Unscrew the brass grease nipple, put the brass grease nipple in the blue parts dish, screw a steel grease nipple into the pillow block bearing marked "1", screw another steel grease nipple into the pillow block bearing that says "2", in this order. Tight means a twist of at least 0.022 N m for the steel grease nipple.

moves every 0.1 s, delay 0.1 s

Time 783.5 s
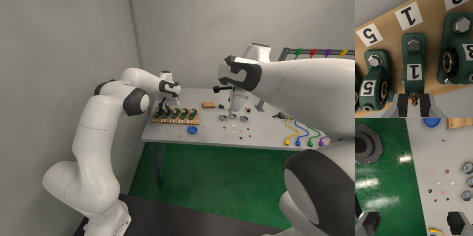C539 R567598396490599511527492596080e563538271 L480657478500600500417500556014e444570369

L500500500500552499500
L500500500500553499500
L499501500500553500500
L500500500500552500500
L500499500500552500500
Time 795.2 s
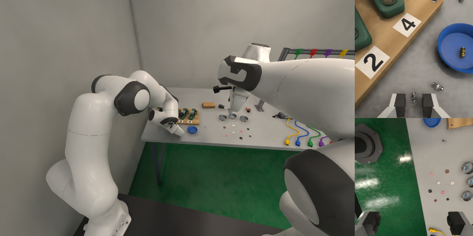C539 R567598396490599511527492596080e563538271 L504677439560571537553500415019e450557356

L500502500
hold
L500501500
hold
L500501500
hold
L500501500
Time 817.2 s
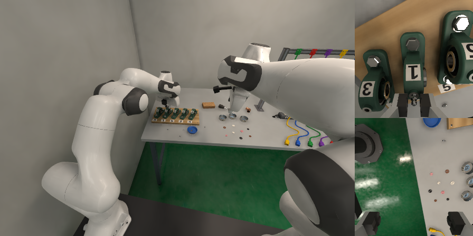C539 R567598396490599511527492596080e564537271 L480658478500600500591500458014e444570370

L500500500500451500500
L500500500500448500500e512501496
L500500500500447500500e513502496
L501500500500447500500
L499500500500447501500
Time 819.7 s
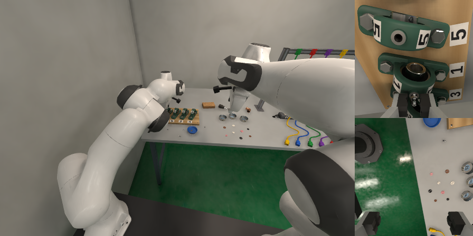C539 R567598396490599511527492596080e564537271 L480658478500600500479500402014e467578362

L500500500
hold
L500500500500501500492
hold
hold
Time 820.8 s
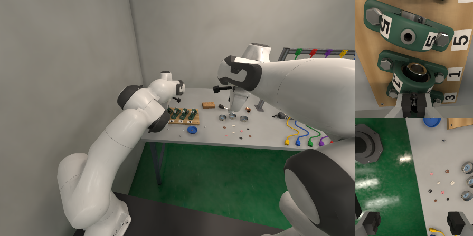C539 R567598396490599511527492596080e564537271 L480658478500600500483500401006e467578362

L500500500500527500505
L500500500500536500500
L500500500500543500500
L500500500500549500500
L500500500500552499500
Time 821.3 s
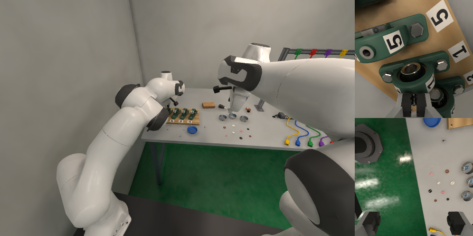C539 R567598396490599511527492596080e564537271 L480658478500600500426500432006e465577363

L500500500500553499500e494496502
L500500500500553500500
L500500500500553500500
L500500500500553500500
L500500500500553500500
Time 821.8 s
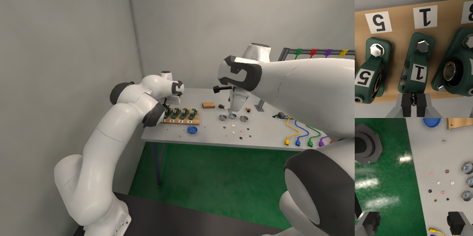C539 R567598396490599511527492596080e564537271 L480658478500600500404500529006e461574364

L500500500500552500500
L500500500500552499500e493497502
L500500500500553499500
L500500500500553500500
L500500500500553500500
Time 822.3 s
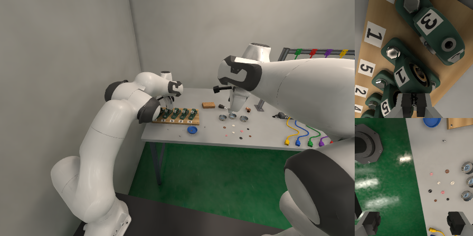C539 R567598396490599511527492596080e564537271 L480658478500600500475500597006e456572366

L500500500500553500500
L500499500500553500500
L500499500500552499500e493498502
L500499500499545499500
L500499500500535500500
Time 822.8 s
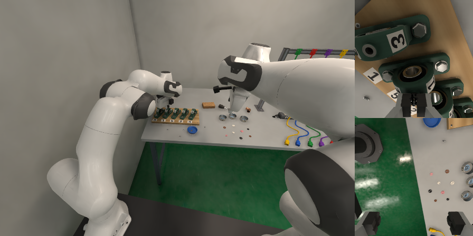C539 R567598396490599511527492596080e564537271 L480658478500600500569500572007e451571367

L500499501500521500500
hold
hold
hold
L500499500501500500512
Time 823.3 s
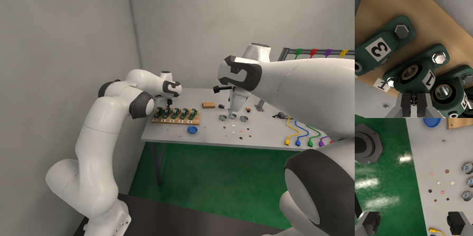C539 R567598396490599511527492596080e564537271 L480658478500600500586500552007e449571368

hold
hold
hold
hold
hold
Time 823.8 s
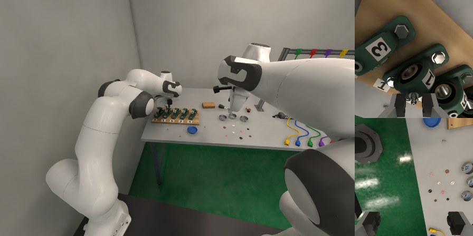C539 R567598396490599511527492596080e564537271 L480658478500600500586500552019e449570368

L500496500
L500484499
L502476496504501502500
L506480489509503506500
L511492483513505509500
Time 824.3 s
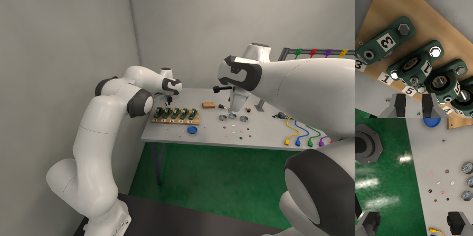C539 R567598396490599511527492596080e564537271 L481650477498600505586499551019e449567365

L512501482515505510500
L511505481516504510500
L511506481515505510500
L512506481515505511500
L511507482515504512500
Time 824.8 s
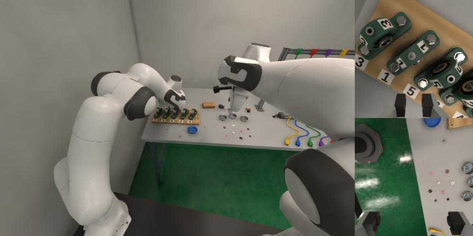C539 R567598396490599511527492596080e564537271 L486651467482593533590502543019e455556352

L512506482514504512500
L511506482514504512500e528503476
L512507480514505511500e531505473
L516508475514506510500
L519509469511508507500
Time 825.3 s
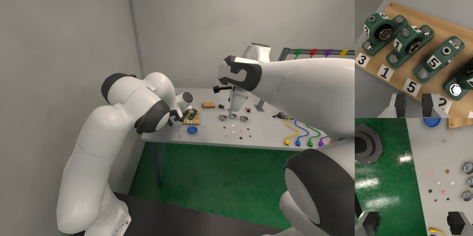C539 R567598396490599511527492596080e564537271 L493654457469575558592510537019e468555339

L523511463506511502500
L525513460502513497500
L526515459500514494500
L525517462499513494500
L520522470499511496500
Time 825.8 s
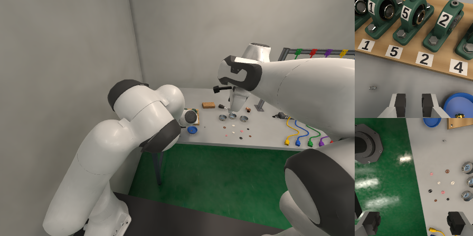C539 R567598396490599511527492596080e564537271 L506660436486570570599504516019e477556324

L513525481500508497500
L506526494
L501521502
L499512503
L500503500
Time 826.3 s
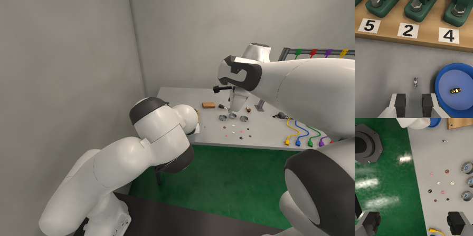C539 R567598396490599511527492596080e564537270 L511671429495571571600500506019e489568317

hold
hold
hold
L500506506500501500495
L500512512500502500500
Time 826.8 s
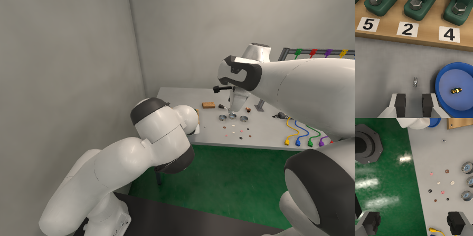C539 R567598396490599511527492596080e564537271 L511672430496571571600500506019e489568318

L500513513
L500510509500501500500
L500506505
L500504503
L500502502
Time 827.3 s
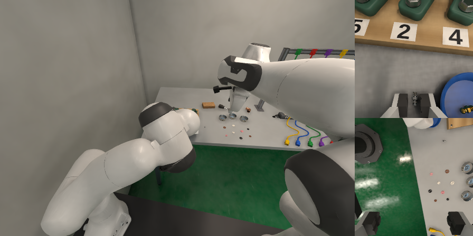C539 R567598396490599511527492596080e564537271 L511677435497571571600500504014e492575322

hold
hold
L500501500
hold
L500502500
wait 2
L500502500500500500496
hold
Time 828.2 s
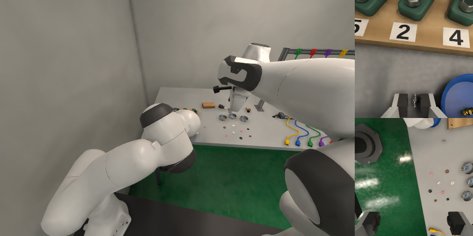C539 R567598396490599511527492596080e564537271 L511678435497571571600500504014e492576322

L500502500500501500495
hold
L499502500500500500497
hold
hold
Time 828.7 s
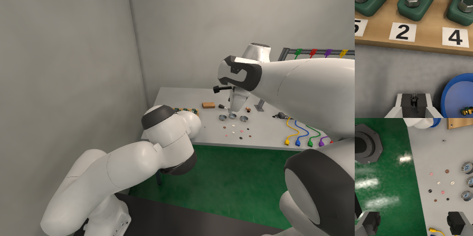C539 R567598396490599511527492596080e564537271 L511678435498570571600499503007e493577321

hold
L500501500
L500499500
L500496500
L500492500
L500491500
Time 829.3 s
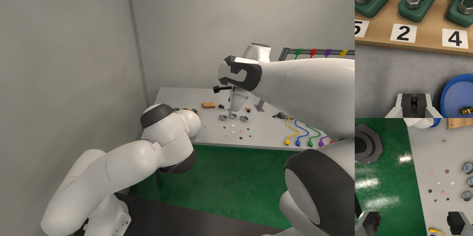C539 R567598396490599511527492596080e564537271 L511677435498570571600500504006e493576322

L500491500
L500493500
hold
hold
L500500500
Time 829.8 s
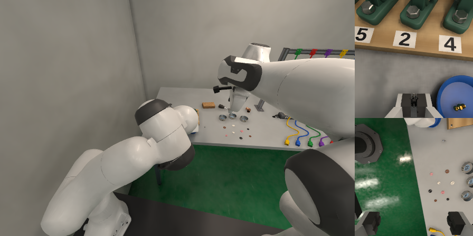C539 R567598396490599511527492596080e564537271 L511673435498571571600500504006e490572322

hold
L501494502499497497500
L501484507499491490500
L501478513499482481500
L502482517498475473500
L502485521497471468500
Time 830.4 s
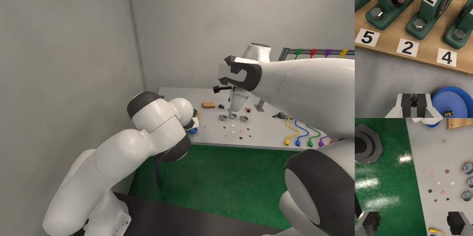C539 R567598396490599511527492596080e564537271 L511669437498571570598489513006e485565326

L501487522497469467500
L502487522497469467500
L502489521496469467500
L502488522495468468500
L502488522495468469500
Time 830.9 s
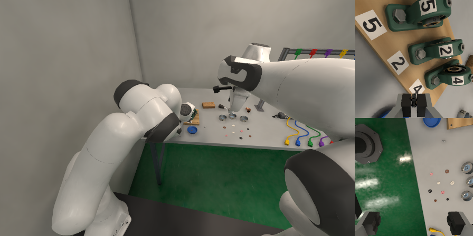C539 R567598396490599512527491596080e564537271 L512661450504575566545440566006e475560337

L503488522495468469500
L502489522494468469500
L501488522494468470500
L502488521493468471500
L502489521492467471500
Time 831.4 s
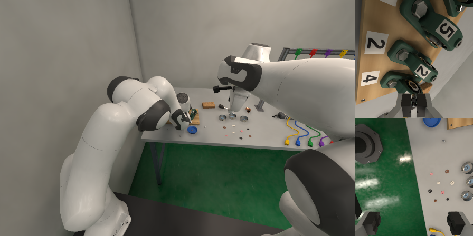C539 R567598396490599512527491596080e564537270 L513655461510578561469444577006e468559346

L501488522492467471500
L502493521492469473500
L502501519492471476500
L501511513494479483500
L500515506498491493500
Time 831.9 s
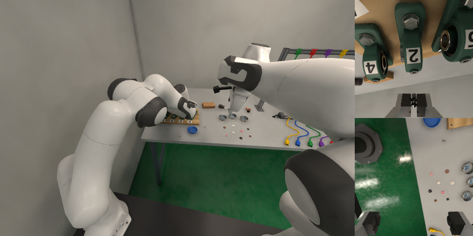C539 R567598396490599511527492596080e564537271 L515650473517581556407494537006e465563352

L500513501
hold
hold
hold
hold
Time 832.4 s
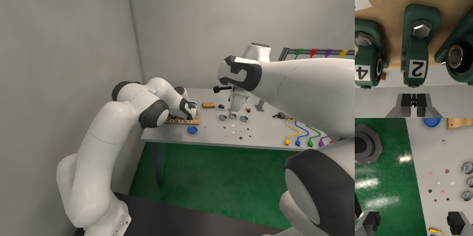C539 R567598396490599511527492596080e564537271 L515655475517581556404500529006e466567355

L501502500
L501503500
L500504499
L500503500
L500502500
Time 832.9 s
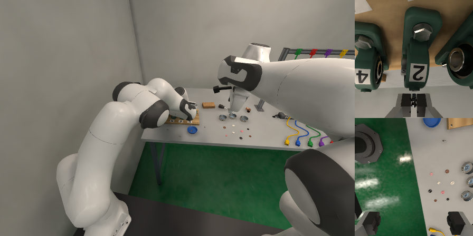C539 R567598396490599511527492596080e564537271 L515656475517581556405500530006e466567355

L500502500500499500500
hold
hold
L500501500
hold
L500502500
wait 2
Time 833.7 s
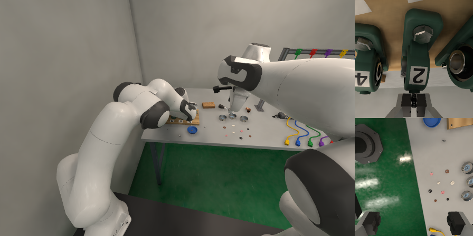C539 R567598396490599511527492596080e564537271 L515657475517581556404500529006e467568355

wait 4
L499502500
hold
hold
L499501500
L499499500
hold
hold
L501499500
hold
hold
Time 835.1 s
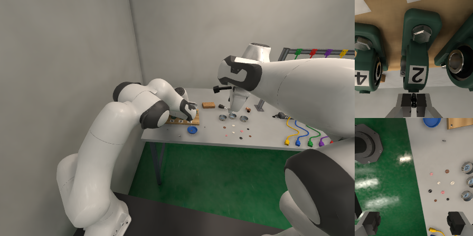C539 R567598396490599511527492596080e564537271 L515657475517581556404500529006e467568355

hold
L500500501495500501500e501501500
L501500501489500503500
L501498501488500504500
L499499500489500504500
L499500500492500502500
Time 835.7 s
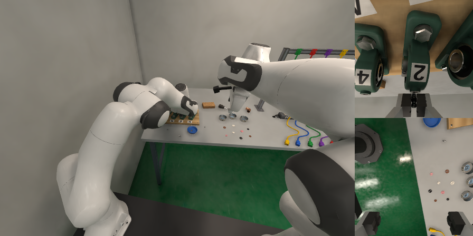C539 R567598396490599511527492596080e564537271 L515657475514588546404500529006e467568355

L500500500496500501500
hold
hold
hold
L499500501
hold
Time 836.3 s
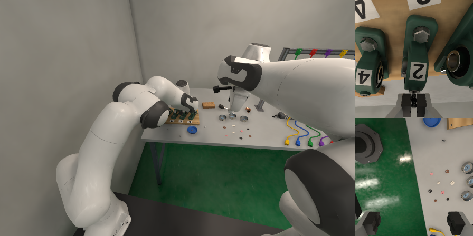C539 R567598396490599511527492596080e564537271 L515656475512591539404500529006e466569356

L499501501
hold
L500501500
hold
L500501499
L500501500
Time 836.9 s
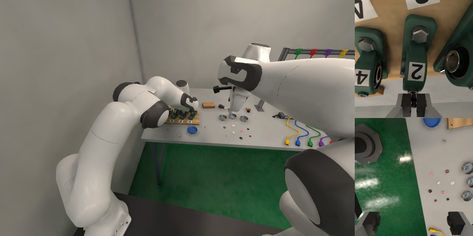C539 R567598396490599511527492596080e564537271 L515657475512591539404500529006e466569356

L501501500
L500501500
L499501500
hold
hold
L500501500
hold
L500502500
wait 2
L500500500
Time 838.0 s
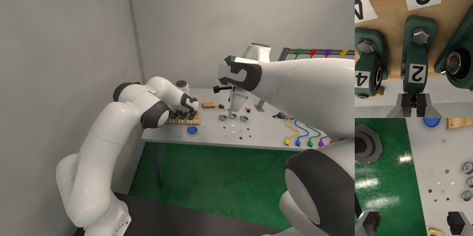C539 R567598396490599511527492596080e564537271 L515657475512591539404500529006e466569357

L501499500
L500498500
hold
hold
L500500500500500500511
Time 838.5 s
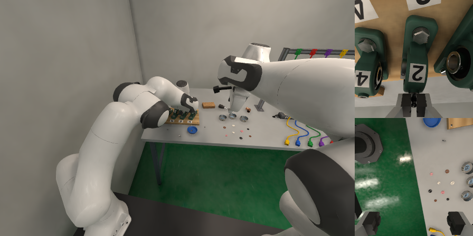C539 R567598396490599511527492596080e564537271 L515657475512591539404500529006e466569356

L500502500499500500500
L500501500494500502500
L500499501489500503500
L500499501487500504500
L499499500487497503500
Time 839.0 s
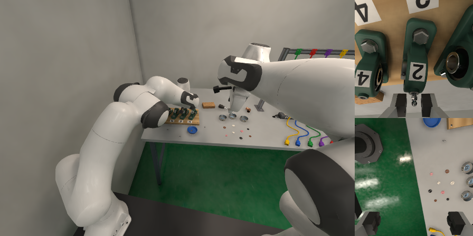C539 R567598396490599511527492596080e564537271 L515657475509595531404500529017e466571358

L500499500486481502500
L500500500486463501500
L500502500486456500500
L499501500487455498500
L498501501492455498500
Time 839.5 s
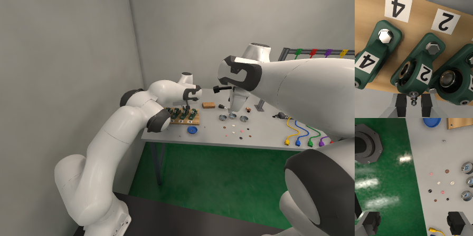C539 R567598396490599511527492596080e564537271 L515657475499600505403501475017e467582364

L500501500497458499500
L502500500500474500500
hold
L499500500
hold
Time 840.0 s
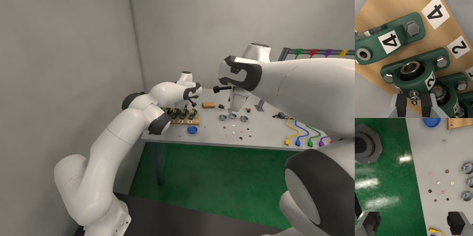C539 R567598396490599511527492596080e564537271 L515657476500600500427500431017e467588367

hold
L500500500500500500489
hold
hold
hold
hold
